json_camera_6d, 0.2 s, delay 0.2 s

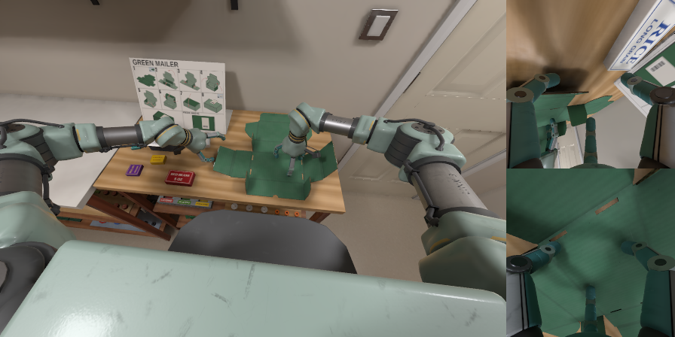R 153 -28 727, -1 55 83, -91 33 -23, 100, tips 0 -57 147, 51 29 147, -50 29 147. L -177 -101 728, 37 4 93, -77 -54 33, 101, tips 0 58 146, 50 -30 147, -50 -29 147. Base. Head 6 56. Camera 1458, 0 -55 -83
{"right": {"position": [0.153, -0.028, 0.727], "rotation": [0.403, 0.765, -0.501, -0.915, 0.331, -0.231], "gripper": 0.100, "thumb": [0.000, -0.057, 0.147], "index": [0.051, 0.029, 0.147], "middle": [-0.050, 0.029, 0.147]}, "left": {"position": [-0.177, -0.101, 0.728], "rotation": [-0.515, 0.840, 0.174, -0.771, -0.542, 0.334], "gripper": 0.101, "thumb": [0.000, 0.058, 0.146], "index": [0.050, -0.030, 0.147], "middle": [-0.050, -0.029, 0.147]}, "base": [0.000, 0.000, 0.000], "head": [0.108, 0.986]}

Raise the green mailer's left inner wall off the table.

{"right": {"position": [0.154, -0.018, 0.738], "rotation": [0.400, 0.763, -0.507, -0.917, 0.335, -0.219], "gripper": 0.098, "thumb": [0.000, -0.057, 0.148], "index": [0.046, 0.030, 0.148], "middle": [-0.053, 0.030, 0.148]}, "left": {"position": [-0.148, -0.093, 0.736], "rotation": [-0.502, 0.844, 0.187, -0.766, -0.535, 0.356], "gripper": 0.100, "thumb": [0.000, 0.058, 0.146], "index": [0.050, -0.029, 0.147], "middle": [-0.050, -0.029, 0.147]}, "base": [0.000, 0.000, 0.000], "head": [0.108, 0.985]}
